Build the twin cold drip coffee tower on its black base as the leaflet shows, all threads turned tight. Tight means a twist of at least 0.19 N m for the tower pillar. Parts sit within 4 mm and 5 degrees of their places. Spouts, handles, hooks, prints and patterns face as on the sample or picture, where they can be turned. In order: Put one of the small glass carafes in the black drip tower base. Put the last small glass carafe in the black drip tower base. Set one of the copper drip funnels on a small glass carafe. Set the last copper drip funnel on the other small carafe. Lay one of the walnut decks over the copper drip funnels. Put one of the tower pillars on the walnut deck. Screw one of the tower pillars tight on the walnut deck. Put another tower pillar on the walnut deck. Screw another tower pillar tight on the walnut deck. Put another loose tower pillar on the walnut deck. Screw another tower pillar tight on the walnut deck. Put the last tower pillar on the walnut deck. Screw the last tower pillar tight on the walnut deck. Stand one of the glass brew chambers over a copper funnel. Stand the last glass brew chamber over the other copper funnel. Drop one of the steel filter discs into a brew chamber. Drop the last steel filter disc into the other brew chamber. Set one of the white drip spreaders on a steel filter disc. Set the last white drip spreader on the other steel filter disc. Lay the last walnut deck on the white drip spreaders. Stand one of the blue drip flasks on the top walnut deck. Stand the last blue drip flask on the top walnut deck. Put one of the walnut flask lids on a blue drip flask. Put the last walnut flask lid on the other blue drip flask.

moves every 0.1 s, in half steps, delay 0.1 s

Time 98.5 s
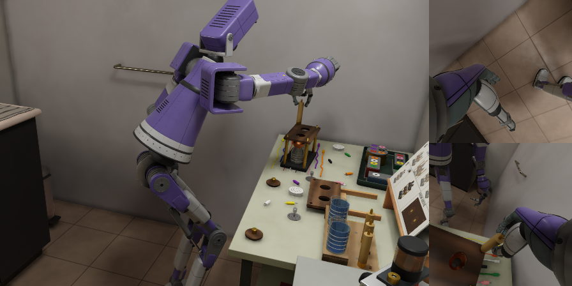C521 R613628711500600500416499555033t515523624i523570626m506571625r490540566e588588647 L453760733475560424492420440096t515512623i521394624m504394625r487393622e439653716

hold
Rt500503500i500495500m500496500
Rt500505500i500493500m500495500
Rt500505500i500493500m500495500
Rt500505500i500493500m500495500
Rt500504500i500498499m500495500
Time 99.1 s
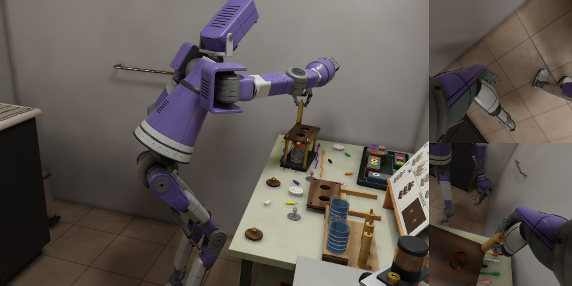C521 R613628711500600500417500555023t515527624i523565626m506566626r490540566e588588647 L453760733475560424492420440096t515512623i521394624m504394625r487393622e439653716

Rt500499500m501495500
Rm501495500
Rm500494500
Rt500502500m500499500
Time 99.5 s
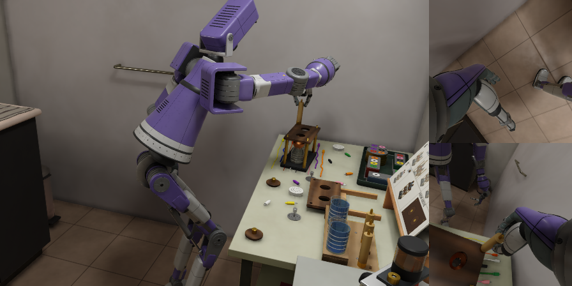C521 R613628711500600500417500555021t515527625i524564626m507560626r490540566e588588647 L453760733475560424492420440096t515512623i521394624m504394625r487393622e439653716

Rt500509498i500496499m499497498r500500499
Rt501516496i499493498m499494496r500500497
Rt501518494i499491497m499492495
R500500500500504500500t502517495i499490497m500493496r500500497
R500500500500522500500r500500497e522504459
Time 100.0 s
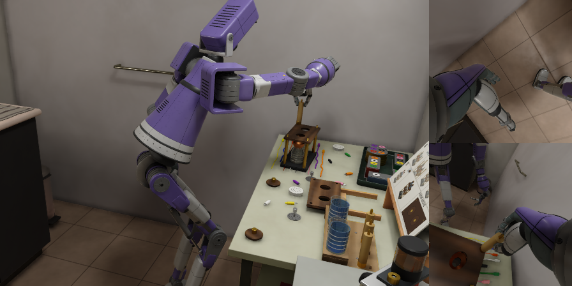C521 R614628711500600500417500555016t515530624i524564625m505558624r490540563e588588647 L453760733475560424492420440096t515512623i521394624m504394625r487393622e439653716

R500500500500546500500i498490497m500494498
R499500498500572500500m500495499r500500497
R500500500500592500500
R500500500500602500500r500501497
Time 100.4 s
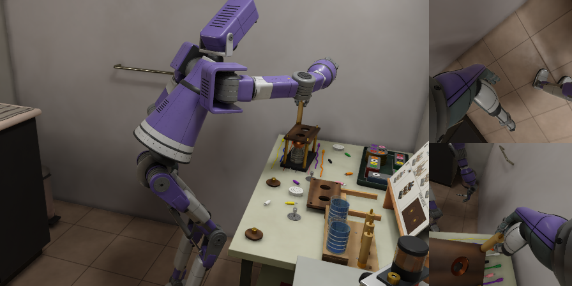C521 R614628711500600499436501577015t514530624i524563625m506556624r490540560e594590634 L453760733475560424492420440096t515512623i521394624m504394625r487393622e439653716

R498500501502604501500e514486415
R496500501502602501500
R497500503502600501500m500496498r500501499
R495500503501598502500e500482494
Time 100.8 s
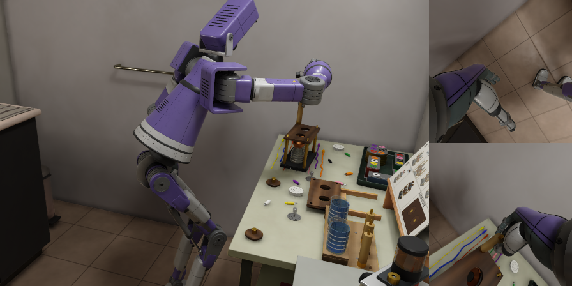C521 R614628710500600499504501600015t513530624i524562625m506556624r490541557e598588616 L453760733475560424492420440096t515512623i521394624m504394625r487393622e440652716

R495500505500602500500t506518495r500501499
R496500507500604500500
R496500507500608500500
R496500509500606500500
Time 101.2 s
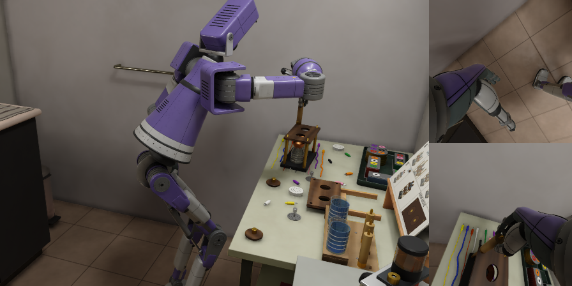C521 R614628710500600500569501572015t511529624i524561625m506556624r490542556e597584617 L453760733475560424492420440096t515512623i521394624m504394625r487393622e440652716

R496500509499606498500t509519495m500496499r500501500e479474591
R496500509499592498500e477478583
R497500511499568498500e478490566
R499500511500540500500t512519494
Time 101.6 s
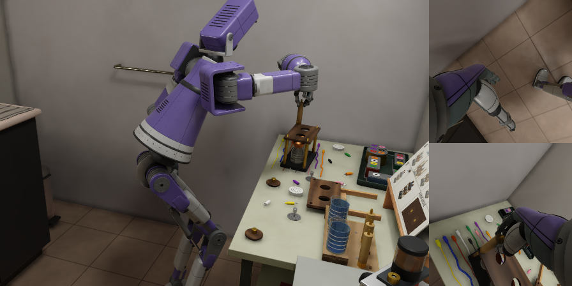C521 R614628710500600500600500509015t510529624i524561625m506557625r490543556e594580632 L453760733475560424492420440096t515512623i521394624m504394625r487393622e439653716

R499500513
R499500513500504500500
hold
Rt511516495i499493498m500496498
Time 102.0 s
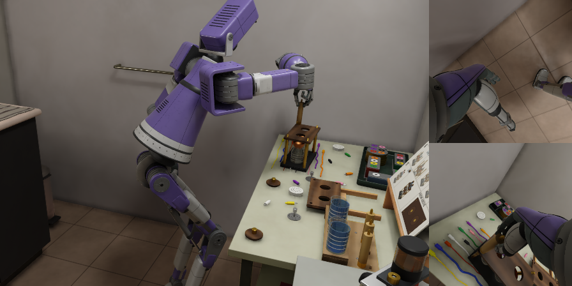C521 R613628710500600500600500491015t511529624i524561625m506557625r490543556e593580637 L453760733475560424492420440096t515512623i521394624m504394625r487393622e439653716

R499500513500498500500t505507499i499497499m500498499
R501500512500492500500t500499500i500501500m500501500
R501500512502476499500m500501500
R500500508500458500500t501499500i500502500m500501500
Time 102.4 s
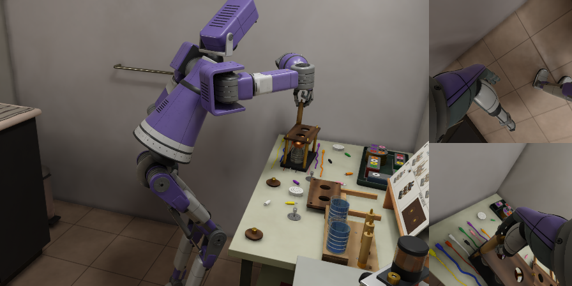C521 R613628710500600500600500493018t509528624i523561625m506559625r490543556e593580636 L453760733475560424492420440096t515512623i521394624m504394625r487393622e439653716

R499500504499432502500t502500500i500503500m500500499
R500500500499410502500t502498500i500505500m500503499e520506426
R500500500500398500500t504495500i500507501m500510499r500498504
R499498498502396499500t504496500m501510500r500497506
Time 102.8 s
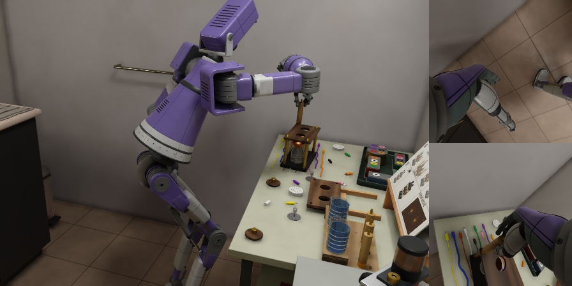C521 R613628711500600500593501537024t511524624i523565625m506562625r490543556e596581626 L453760733475560424492420440096t515512623i521394624m504394625r487393622e439653716

R502500499500396500500t503498500i500503500m501506500r500497507e508516444
R504500499501400502500t502501500r500499505
R502498499501402502500t501502500m500499500r500500504
R502500499501400502500
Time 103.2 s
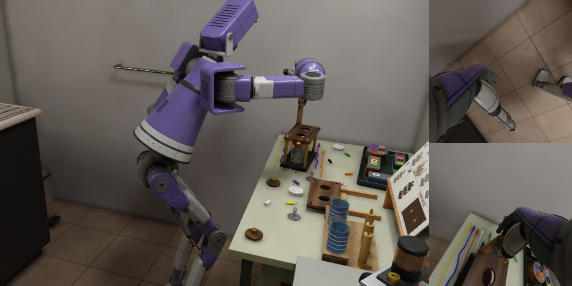C521 R613628711500600499537501593034t515522624i523570625m507571625r490540564e598585615 L453760733475560424492420440096t515512623i521394624m504394625r487393622e439652716

R502500501502398499500
R501502502502396499500
R500500500500398500500
R498500501500400500500
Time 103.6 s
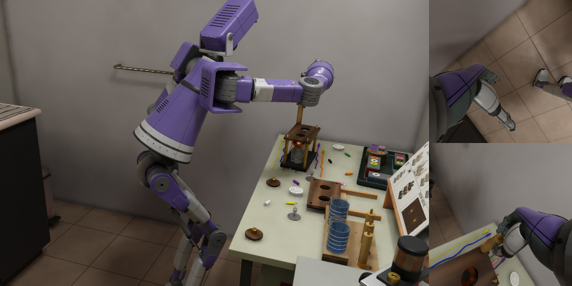C521 R614628711500600500466500594033t515523624i523570625m506570625r490540566e597591621 L453760733475560424492420440096t515512623i521394624m504394625r487393622e439652716

R498500501500410500500
R500500500499426498500
R500500500499450498500
R500500500499476498500
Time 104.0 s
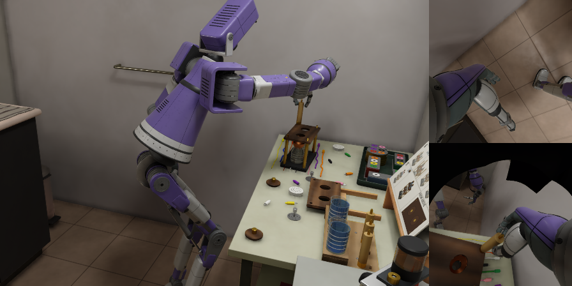C521 R613628711499600501420499560033t515523624i523570625m506570625r490540566e591590642 L453760733475560424492420440096t515512623i521394624m504394625r487393622e439652716

hold
hold
R500500500498500499500
R500500500
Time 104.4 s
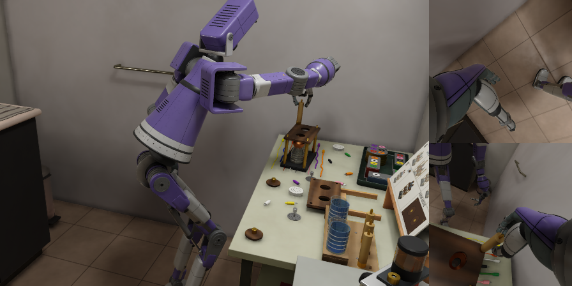C521 R613628711500600501416499555033t515523624i523570625m506570625r490540566e588588648 L453760733475560424492420440096t515512623i521394624m504394625r487393622e439652716

hold
Rt500505500i500496500m500495500
hold
Rt500505500i500496500m500495500
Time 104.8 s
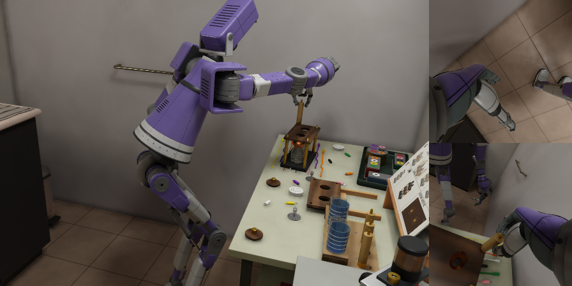C521 R613628711500600500416500555028t515525624i523568625m506568625r490540566e588587648 L453760733475560424492420440096t515512623i521394624m504394625r487393622e439652716

Rt500505500i500496500m500495500
Rt500504500i500496500m500495500
Rt500499500i500498500m500495500
Ri500501500m500495500
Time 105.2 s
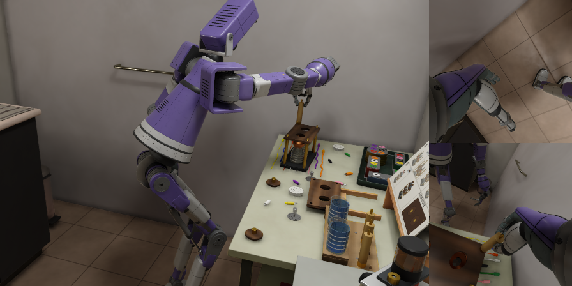C521 R613628711500600500416500555020t515529625i524565626m506561625r490540566e588587648 L453760733475560424492420440096t515512623i521394624m504394625r487393622e439652716

Rm500495500
Rt500504499i500498499m500499499
Rt500509498i500495499m500498498r500500499
Rt501510498r500500497
Rt501510498i499495499m500496498
R500500500500510500500t501511497i499494498m499495498r500500497
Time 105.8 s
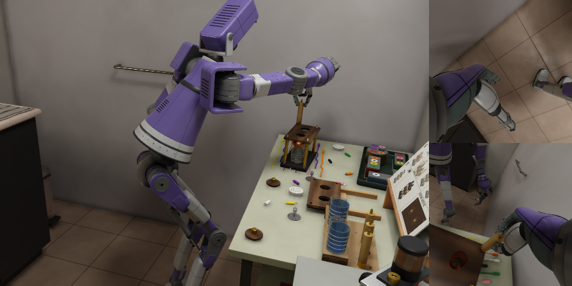C521 R614628711500600500416500555018t515530624i524564625m507559625r490540564e588587648 L453760733475560424492420440096t515512623i521394624m504394625r487393622e439652716

R500500500500530500500t501511497r500500497
R500500500500554500500t501512497e539520407
R500500500500578500500i499494499r500500497
R498500499502596499500m500498499
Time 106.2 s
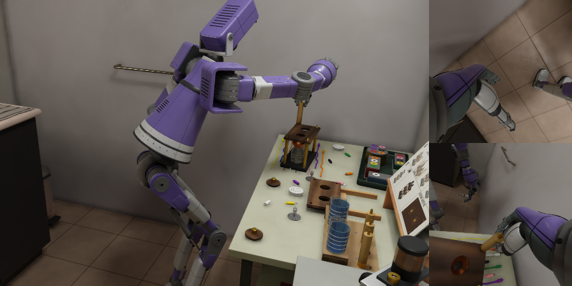C521 R614628711500600499429501570015t514530624i524564625m506557624r490540561e593590638 L453760733475560424492420440096t515512623i521394624m504394625r487393622e439653716

R498500501502602501500i498493498r500501497e522494397
R496500501502602501500t504514496i498492498m500497499
R497500503502600501500t505516495r500501498
R495500503502598501500t505517495i499492498m500496499r500501499
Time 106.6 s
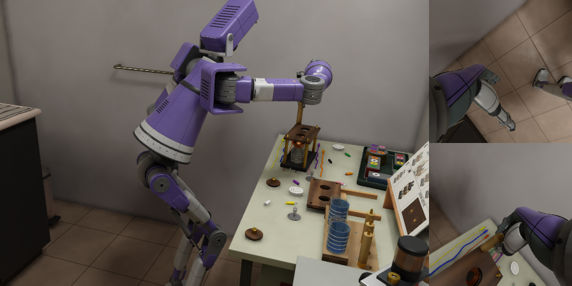C521 R614628710501600499500501600015t513530624i523563625m506557624r490541557e598589617 L453760733475560424492420440096t515512623i521394624m504394625r487393622e439653716

R495500505501602502500t506517495r500501499e499486502
R495500505500602500500m500497499r500501499
R496500507500604500500
R496500509502608499500
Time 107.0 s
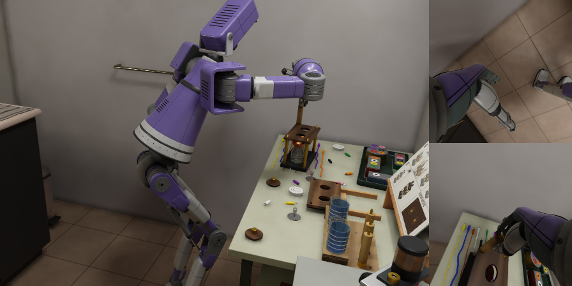C521 R614628710499600499559501581015t512530624i524562625m506556624r490542556e597585615 L453760733475560424492420440096t515512623i521394624m504394625r487393622e440652716

R497500511500606500500t508518495
R497500511499604498500e477474593
R497500511499584498500t511519495e476476581
R497500511499560498500t507518495i499495498m500495497
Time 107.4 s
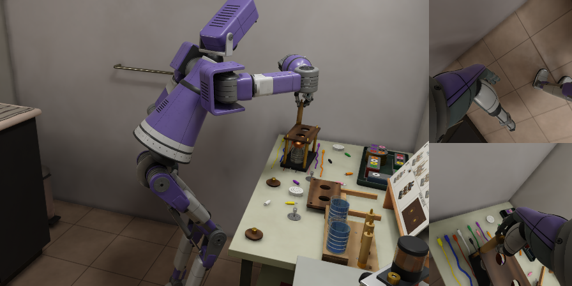C521 R614628710500600500599500512015t509529624i524561625m505557624r490543556e595582629 L453760733475560424492420440096t515512623i521394624m504394625r487393622e440652716

R499500511500534500500
hold
hold
Rt509516496
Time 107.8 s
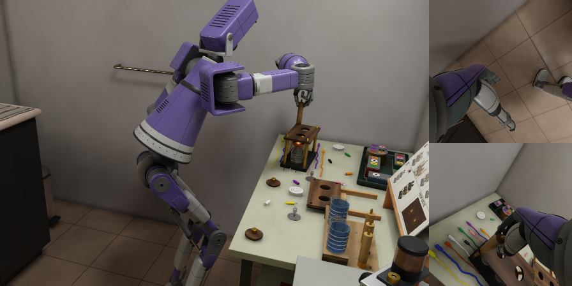C521 R613628710500600500600500491014t507530624i523561625m505558624r490543556e593581636 L453760733475560424492420440096t515512623i521394624m504394625r487393622e439653716

R499498513500496500500t505508498i500497499m500497499
R499498513500488500500t500499500i500501500m500500501
R501500510500472500500m500501500
R500500508498454501500t501499500i500503500m500501499
R497500505499428502500t502500500i500503500m500501499e517500440
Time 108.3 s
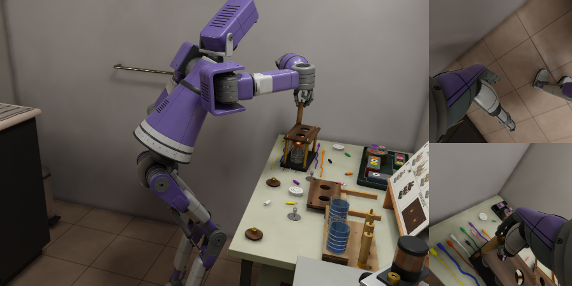C521 R614628711501600501600499500019t505527624i523562625m505560626r490543556e593581635 L453760733475560424492420440096t515512623i521394624m504394625r487393622e439653716

R499500502501408502500t502499500i500504500m500502499
R500500500500398500500t506496500i500507501m500509500r500499504
R502500499500396500500t508496500i500505501m501510500r500499505
R502500499501396502500t508497500m501507500r500499506e507516448
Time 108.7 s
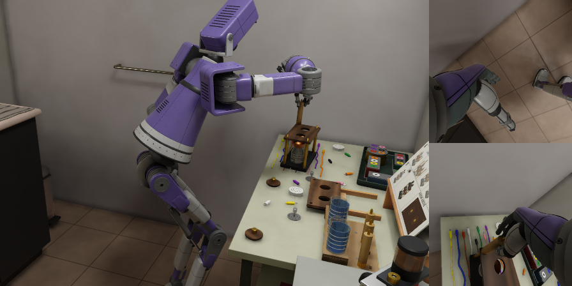C521 R613628711500600500583500556027t508524624i524567625m505564624r490542557e597582622 L453760733475560424492420440096t515512623i521394624m504394625r487393622e439653716

R502500499501398502500t504500500i500501500m501502500r500499505
R500498500502400499500m500500501r500499505
R500500500501402502500i500501500m500500501
R502498501501400502500
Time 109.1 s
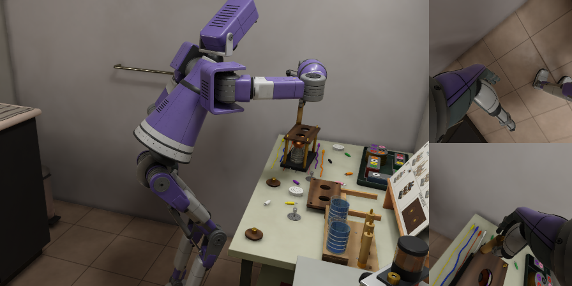C521 R613628711500600499524501597034t515522624i524570625m506571625r490541564e598587614 L453760733475560424492420440096t515512623i521394624m504394625r487393622e439653716

R501500502500396500500
R501502502502396499500
R498502501500402500500
R500500500500416500500
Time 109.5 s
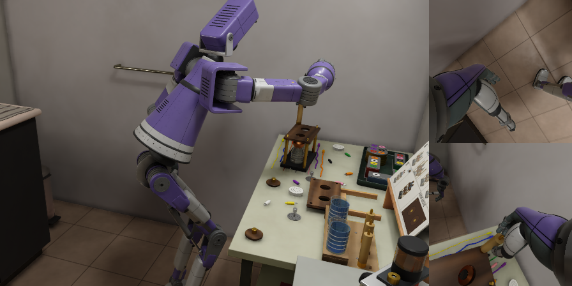C521 R614628711500600500454500589033t515522624i524570625m506571625r490540566e596592627 L453760733475560424492420440096t515512623i521394624m504394625r487393622e439653716

R500498500499430498500
R500498500499454498500
hold
hold
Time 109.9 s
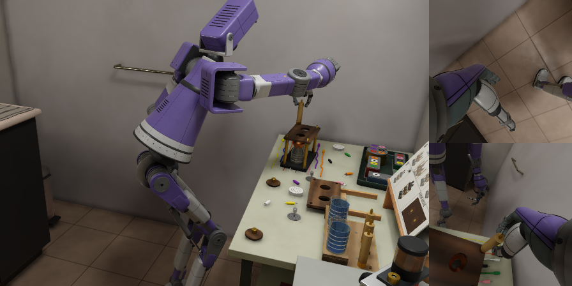C521 R613628711499600501419499559033t515522624i524570625m506571625r490540566e589588646 L453760733475560424492420440096t515512623i521394624m504394625r487393622e439653716

hold
hold
hold
Rt500502501i500496500m500496500
Rt500504501i500495500m500495500
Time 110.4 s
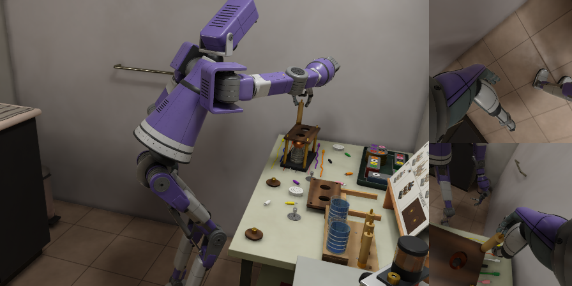C521 R614628711500600500417500555033t515522624i524570625m506571625r490540566e588588648 L453760733475560424492420440096t515512623i521394624m504394625r487393622e439653716

Rt500504500i500495500m500495500
Rt499506500i500495500m500495500
Rt499506500i500495500m500495500
Ri500499500m500494500
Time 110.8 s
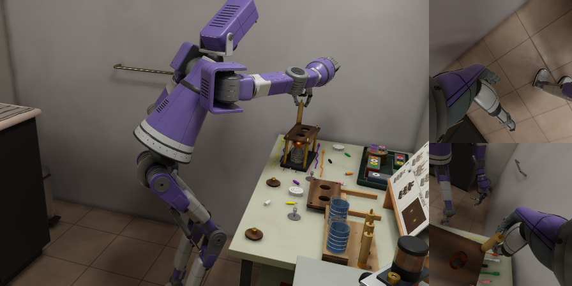C521 R614628711500600500417500555023t515527625i524565626m506565626r490540566e588588648 L453760733475560424492420440096t515512623i521394624m504394625r487393622e439653716

Rt500500499m500494500
R500502500t500500499m500494499
Rt500504499i500496499m500499499
Rt501512498i499493498m500498498r500500499
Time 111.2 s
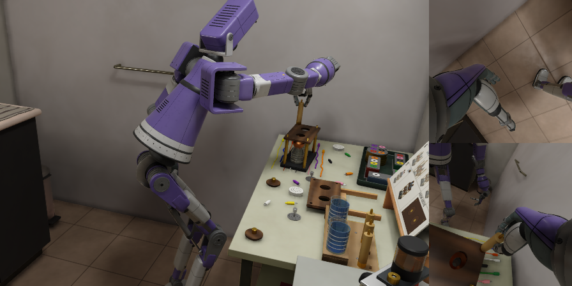C521 R613628711500600500417500555019t515528624i524565626m506559626r490540566e588588648 L453760733475560424492420440096t515512623i521394624m504394625r487393622e439653716

Rt502516496i499492498m500496498r500500497
Rm500495498
R500500500500504500500t502513496r500500497
R500500500500522500500r500500497
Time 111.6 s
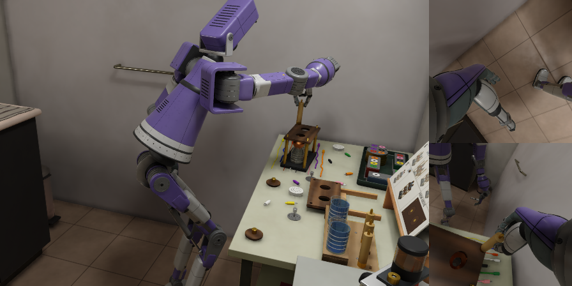C521 R614628711500600500417500555016t515531624i524564626m506558625r490541563e588588648 L453760733475560424492420440096t515512623i521394624m504394625r487393622e439653716

R500500500500546500500e538516417
R499500498500572500500r500500497
R498500499500592500500
R498500501502602499500t503515496i498491497r500501497
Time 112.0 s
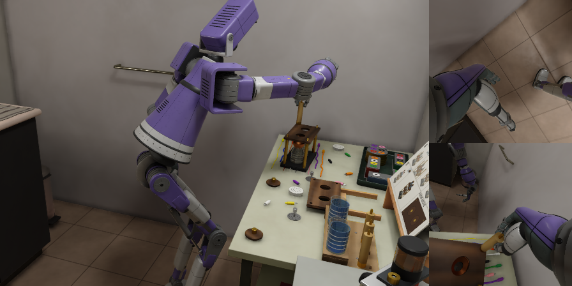C521 R614628711500600499437501577015t514531624i524564626m506558625r490541560e594590634 L453760733475559424492420440096t515512623i521394624m504394625r487393622e439653716

R498500501502606499500t504517495i498491497m500495498
R497500503502602501500t504519494i498491497m500495497r500501498e507470440
R497500503502596501500r500501499
R495500505502598499500r500501499e500480492
